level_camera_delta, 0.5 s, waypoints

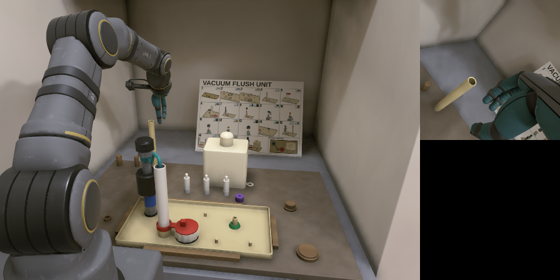R -157 318 909, 0 100 -1, -5 1 100, 31, tips 12 18 105, 18 61 106, 3 61 106. Base. Camera 541, 0 40 92, 100 0 0

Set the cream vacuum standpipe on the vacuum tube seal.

R457498550501502500501t500500500i500500500m500500500
